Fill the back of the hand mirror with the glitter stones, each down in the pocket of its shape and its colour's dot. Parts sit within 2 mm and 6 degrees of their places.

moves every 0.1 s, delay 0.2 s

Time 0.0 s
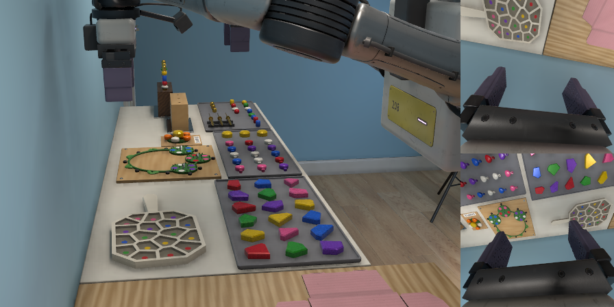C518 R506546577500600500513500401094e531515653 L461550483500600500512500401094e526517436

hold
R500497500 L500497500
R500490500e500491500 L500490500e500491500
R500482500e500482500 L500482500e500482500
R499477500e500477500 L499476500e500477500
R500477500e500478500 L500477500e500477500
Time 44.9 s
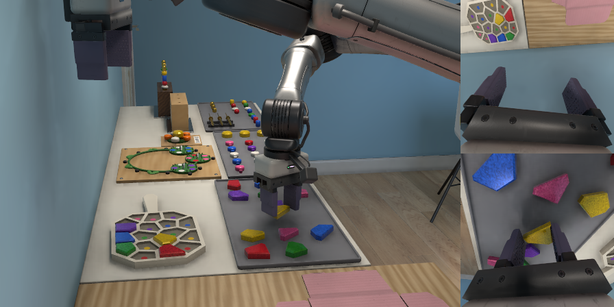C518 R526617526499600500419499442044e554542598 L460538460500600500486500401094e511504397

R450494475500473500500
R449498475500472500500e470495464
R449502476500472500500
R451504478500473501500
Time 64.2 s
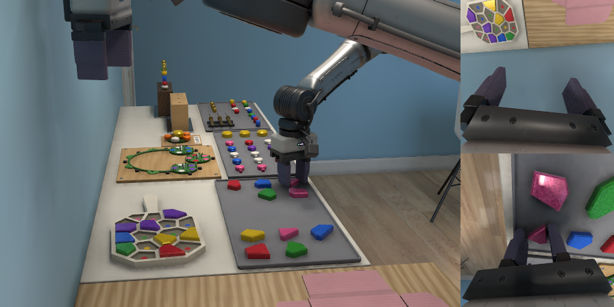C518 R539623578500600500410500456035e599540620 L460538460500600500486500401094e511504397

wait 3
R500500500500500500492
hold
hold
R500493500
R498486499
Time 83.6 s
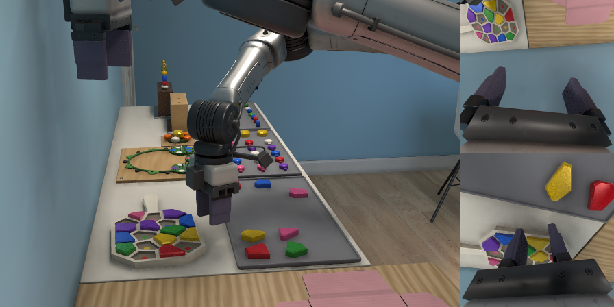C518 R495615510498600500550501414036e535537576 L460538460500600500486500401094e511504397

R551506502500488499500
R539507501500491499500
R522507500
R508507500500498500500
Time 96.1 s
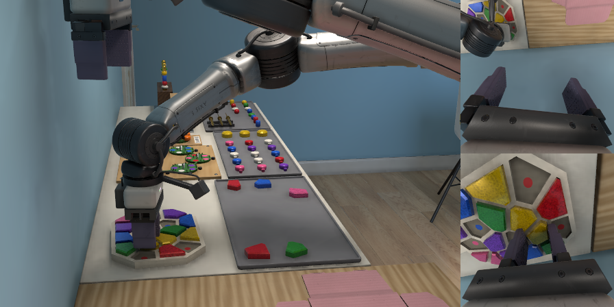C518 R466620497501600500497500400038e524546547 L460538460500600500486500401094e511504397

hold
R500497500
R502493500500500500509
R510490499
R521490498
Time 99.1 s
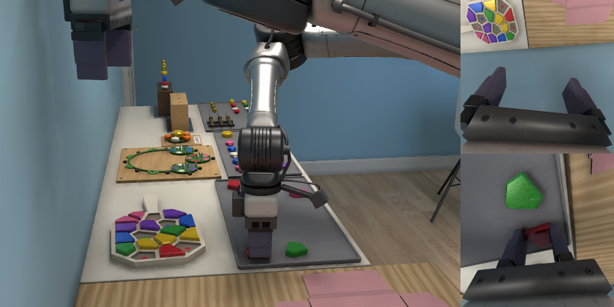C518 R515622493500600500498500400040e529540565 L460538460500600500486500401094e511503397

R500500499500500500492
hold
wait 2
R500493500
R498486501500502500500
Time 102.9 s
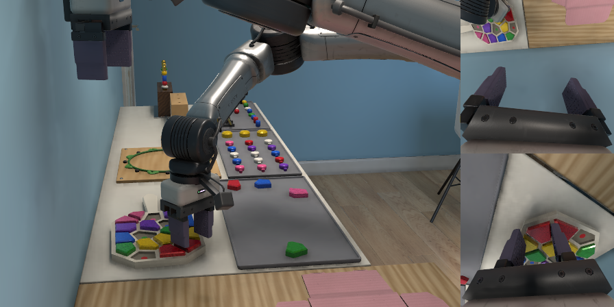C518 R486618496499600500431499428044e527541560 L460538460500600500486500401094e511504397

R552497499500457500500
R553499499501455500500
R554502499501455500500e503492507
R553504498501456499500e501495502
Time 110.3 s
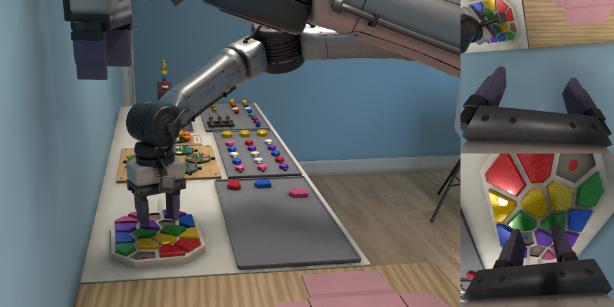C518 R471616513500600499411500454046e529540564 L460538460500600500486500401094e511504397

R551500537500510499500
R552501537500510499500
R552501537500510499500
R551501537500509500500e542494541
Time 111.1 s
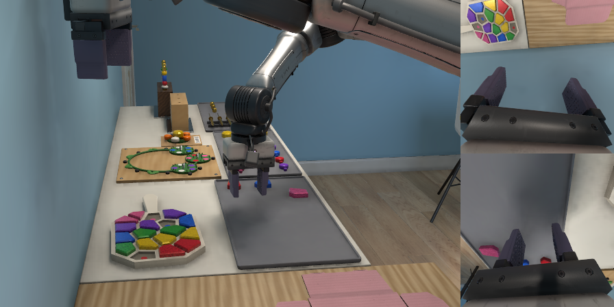C518 R514615543499600499402499480046e559533603 L460538460500600500486500401094e511503397

R541506530500508500500
R531507523500506500500
R518507513
R507506505e510507503
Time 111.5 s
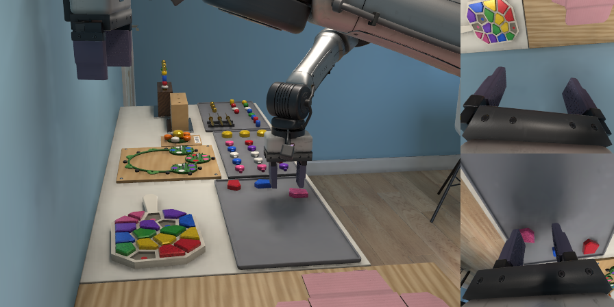C518 R535617558499600500400499494046e581535615 L460538460500600500486500401094e511503397

R500504500500500500500
R500503500
hold
hold
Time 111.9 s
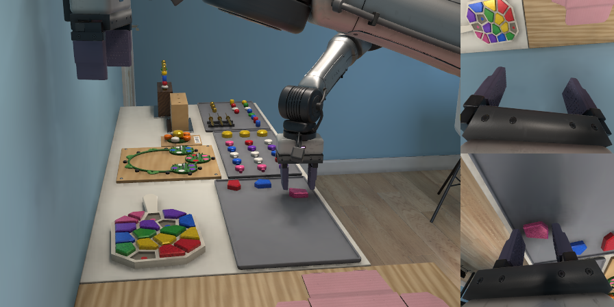C518 R540619561500600500400500496046e588538617 L460538460500600500486500401094e511503397

hold
R500505500
R501509500
R501508500
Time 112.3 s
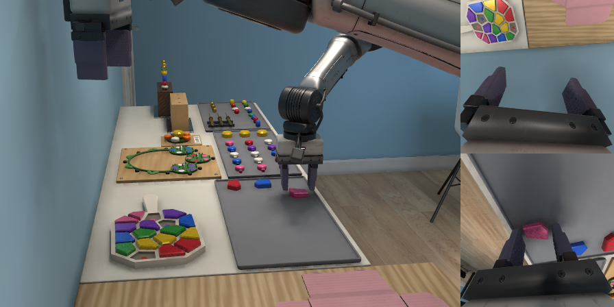C518 R540619561500600500400500496046e588538617 L460538460500600500486500401094e511503397

R500504500500500500486
hold
R499500500500499500500
R500500500
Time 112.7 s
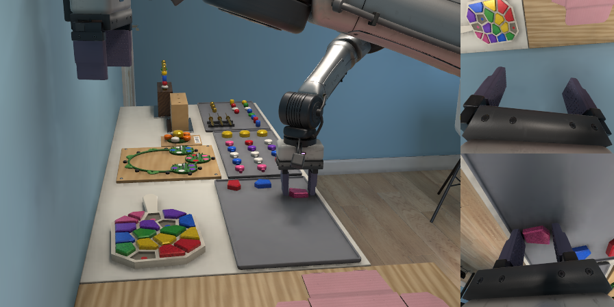C518 R540622561500600500400500496046e587539617 L460538460500600500486500401094e511503397

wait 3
R500500500500500500492
hold
hold
R500494500
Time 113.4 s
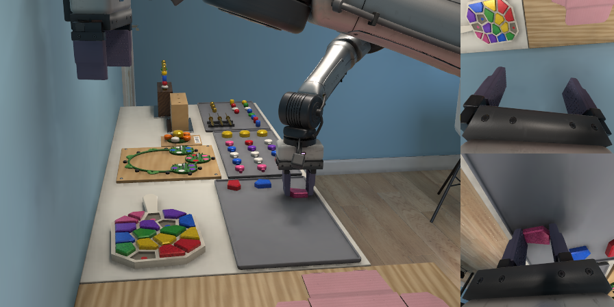C518 R540622561500600500400500495038e587539617 L460538460500600500486500401094e511503397

R498487499500499500500
R489482496500493500500
R478482491500486500500
R462485483500475500500
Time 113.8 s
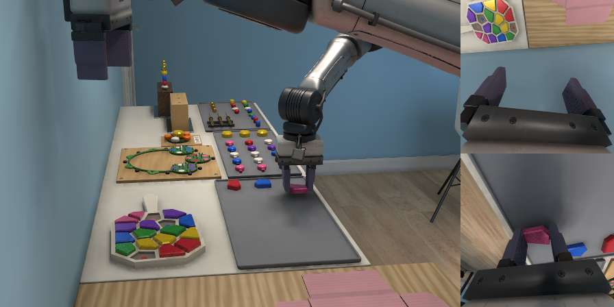C518 R539619561500600500400500494038e588538617 L460538460500600500486500401094e511503397

R449490477500467500500
R442494473500463500500e443492472
R441498473500462500500e446494468
R441499473500461501500e450498465
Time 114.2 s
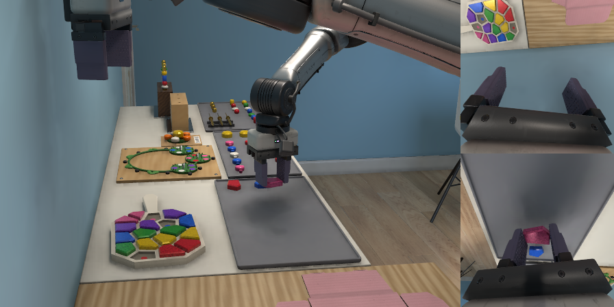C518 R522613553500600500410500456038e574535612 L460538460500600500486500401094e511503397

R442500473500461501500e454502463
R442499473500461501500e458502461
R442500474500461500500e461504457
R441502474500461501500
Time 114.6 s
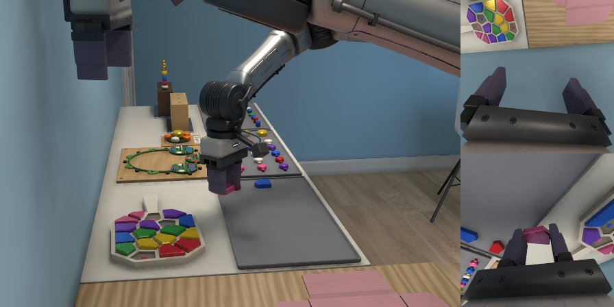C518 R497613542500600500448500415038e552534597 L460538460500600500486500401094e511503397

R443504474500462501500
R453506478500468501500
R464507484500475501500
R479508492500486501500
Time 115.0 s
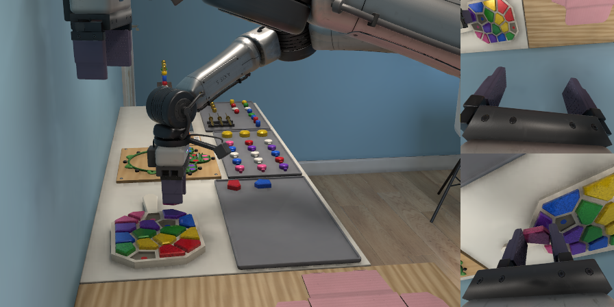C518 R473614531500600500501500400038e536537578 L460538460500600500486500401094e511503397

R491507498500494500500
R498505501
R500503501
hold
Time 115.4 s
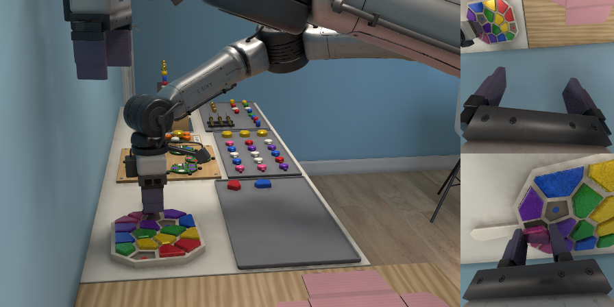C518 R465616527500600499519500402038e531542568 L460538460500600500486500401094e511503397

hold
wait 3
R501503500501500501500
R501506500
R501506500501500501500
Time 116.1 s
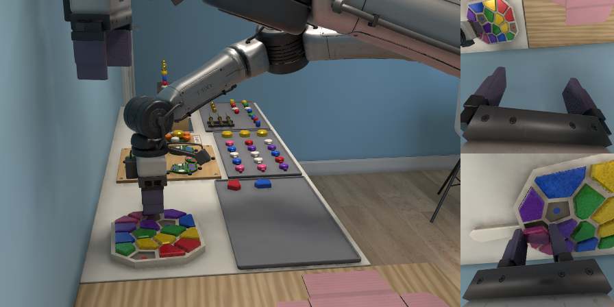C518 R465617528500600500519500402038e531543568 L460538460500600500486500401094e511503397

R500505500
R500503500
R500502500500500500510
R500501500500500500505
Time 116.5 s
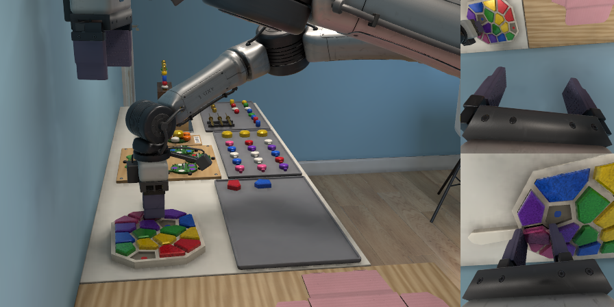C518 R465619528499600501519501402038e531543567 L460538460500600500486500401094e511503397

R500501501
hold
R500501500
hold
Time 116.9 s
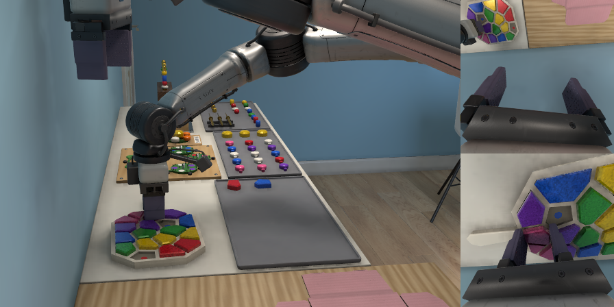C518 R465620528499600501519501402038e531544567 L460538460500600500486500401094e511503397

hold
hold
R500498499
R502494501500500500505
R508490510
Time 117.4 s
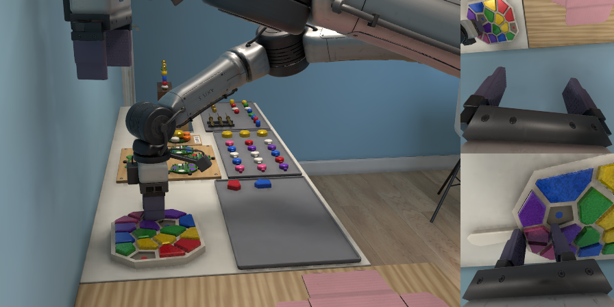C518 R465620528499600501519501402043e531544567 L460538460500600500486500401094e511503397

R517489521500501500500
R530492536
R541494547
R546497554500501499500e540486553
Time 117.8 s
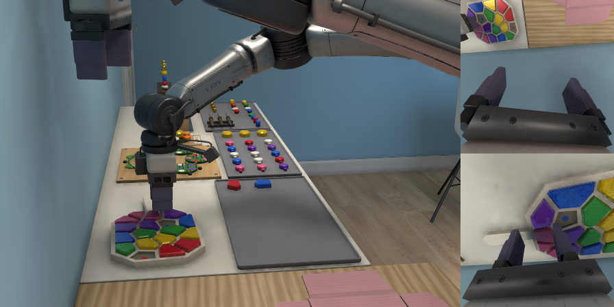C518 R470616533498600501518501402048e533541573 L460538460500600500486500401094e511503397

R547500555499502499500
R547502554
R546505552500501499500
R539506545500501499500
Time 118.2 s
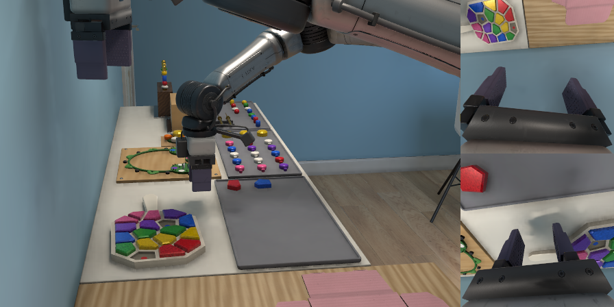C518 R487615553499600500517501401048e549536595 L460538460500600500486500401094e511503397

R529508534
R516507519
R506506507
R501504501500501500500
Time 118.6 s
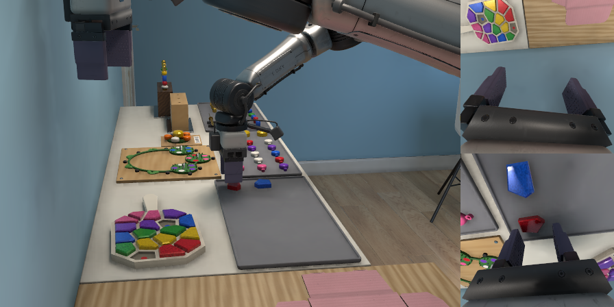C518 R503617572499600500515500401048e568536609 L460538460500600500486500401094e511503397

R500503500
hold
hold
hold
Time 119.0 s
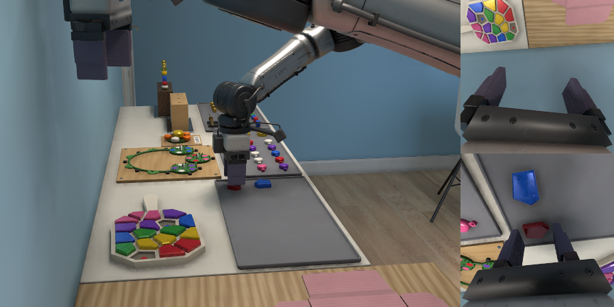C518 R505619574499600500514500401048e570537610 L460538460500600500486500401094e511503397

R500505501
R501509501500499499500
R501508500
R500504500500500500487
hold
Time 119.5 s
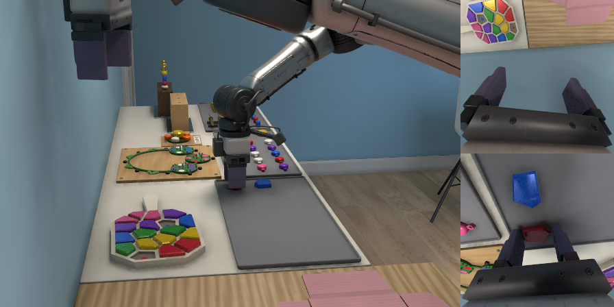C518 R506622574500600500515500401048e569538609 L460538460500600500486500401094e511503397

R500501501500501500500
hold
hold
hold
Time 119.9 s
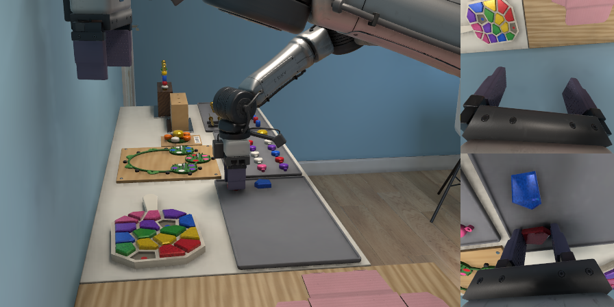C518 R505622574500600500515500401042e569539609 L460538460500600500486500401094e511503397

R500500500500500500492
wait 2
R500494500
R499487498500501500500
R495482489500505500500e495490498
R490482478500511500500e486491491
R483484462500519500500e474493484
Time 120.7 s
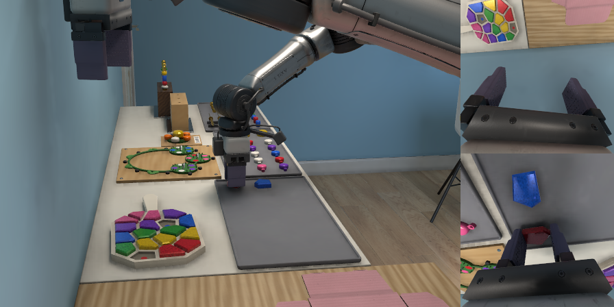C518 R505620574500600500514500401041e569538610 L460538460500600500486500401094e511503397

R476489449500525500500e462495475
R473495442500528500500
R473498440500529500500
R474500441500530500500
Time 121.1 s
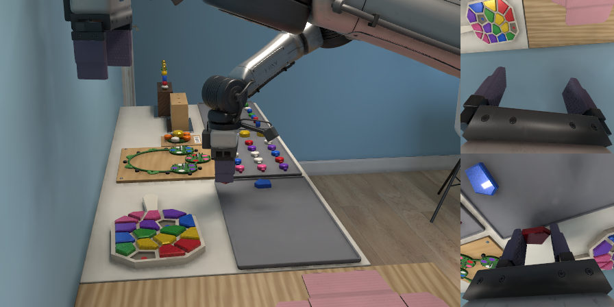C518 R499614559500600500489500401041e559534603 L460538460500600500486500401094e511503397

R473500441500530500500
R473500441500530501500
R473500440500529501500e468503452
R474500441499529500500e469504447
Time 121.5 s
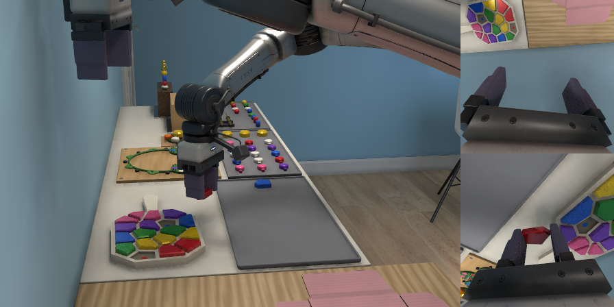C518 R487613534501600500448501415041e542536586 L460538460500600500486500401094e511503397

R473499441499530500500
R473501441500530501500
R474505443500529501500
R479507452500524501500
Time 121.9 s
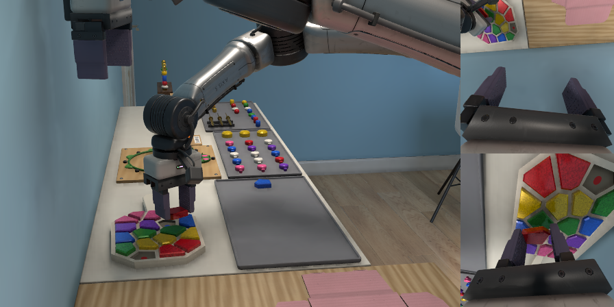C518 R475613509501600500417500444041e529539564 L460538460500600500486500401094e511503397

R483507463500519501500
R490507480500511500500
R496506494500504500500
R499504501
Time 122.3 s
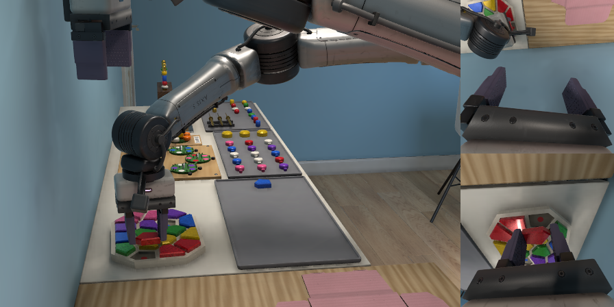C518 R466615488500600500403500477041e523544542 L460538460500600500486500401094e511503397

R500503501
hold
hold
hold
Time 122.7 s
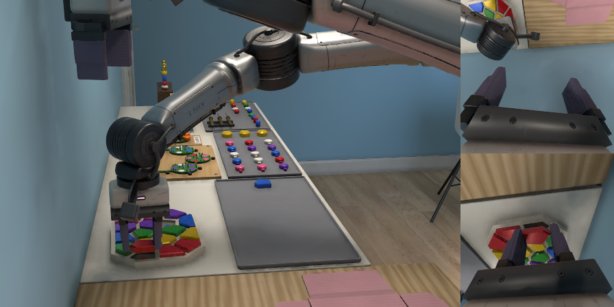C518 R465617487500600500402500481041e523545539 L460538460500600500486500401094e511503397

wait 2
R500502500
R500504500501500500500
R500506500
R500505500
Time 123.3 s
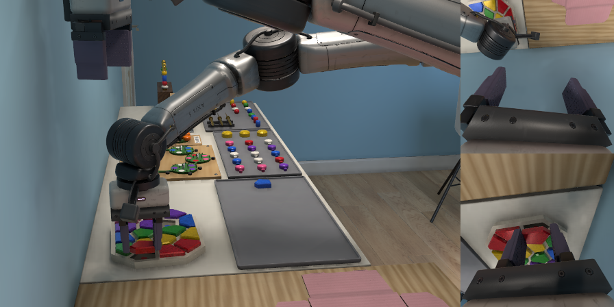C518 R465618487500600500402500481041e523545539 L460538460500600500486500401094e511503397

hold
R500501501500500500510
R499501500500500500505
R500502500
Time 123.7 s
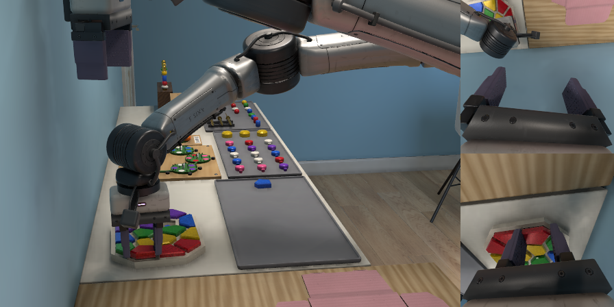C518 R465620487500600501402500481041e523547538 L460538460500600500486500401094e511503397

R500501500
hold
hold
hold
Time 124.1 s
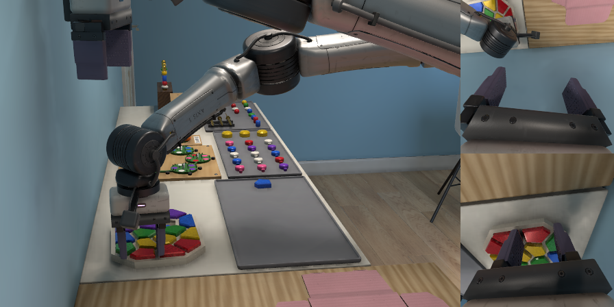C518 R465620487500600501402500481047e523547538 L460538460500600500486500401094e511503397

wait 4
R500497500
R502493502500500500497
R507490511
R513490523500501500500
R523492539
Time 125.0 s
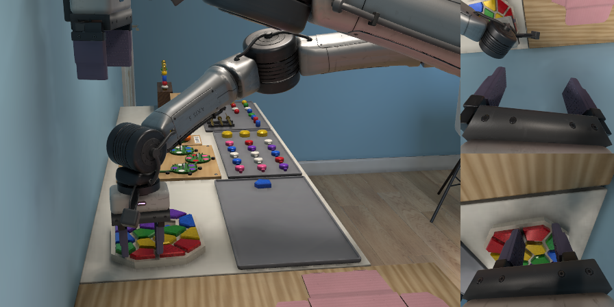C518 R465619487500600501402500481046e523546539 L460538460500600500486500401094e511503397

R532494552500502499500
R537497559e522486565
R538500561500502499500e528486564
R538501560e532489560
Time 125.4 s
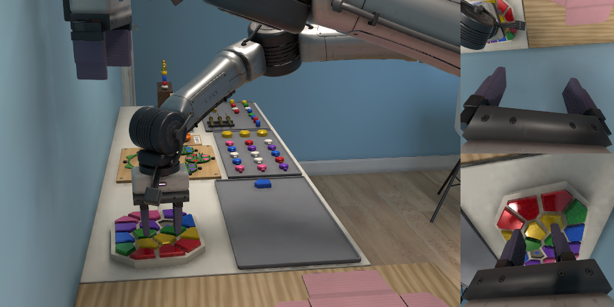C518 R472615499499600501402499482043e526541558 L460538460500600500486500401094e511503397

R538500561500502500500e537491558
R538501561e540492554
R537501561500502499500
R537501561
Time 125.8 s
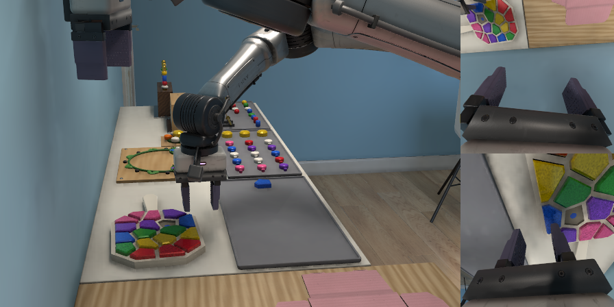C518 R490615527499600500401499485043e540536584 L460538460500600500486500401094e511504397

R537500560500501500500
R537502560500502500500
R536505558e554500534
R531507549e546500525
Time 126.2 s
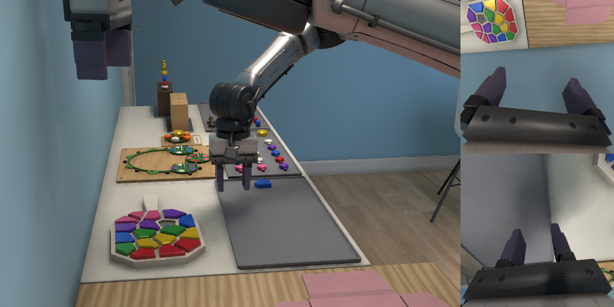C518 R506615553499600500401499487043e560534604 L460538460500600500486500401094e511503397

R524507537500501500500e535501516
R513507521
R504506508
R500504501
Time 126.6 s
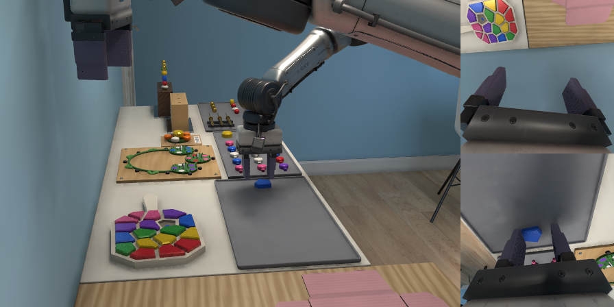C518 R520617574499600500401499489043e580534615 L460538460500600500486500401094e511503397

R499502500
hold
hold
R500500500
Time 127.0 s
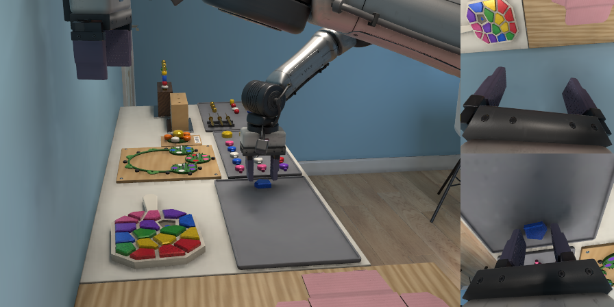C518 R521619576499600500401499489043e582535615 L460538460500600500486500401094e511503397

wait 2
R501505500
R501509500
R501509500
R500505499500500500487
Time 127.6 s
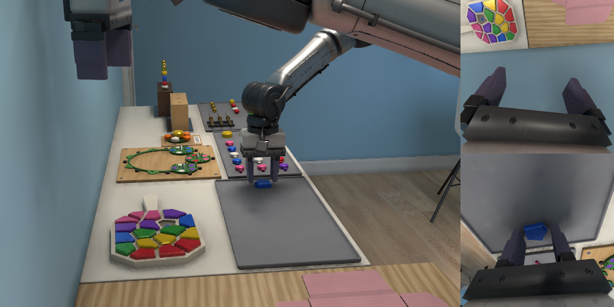C518 R521621576499600500401499489043e582535615 L460538460500600500486500401094e511503397

hold
R500500500500501500500
hold
hold
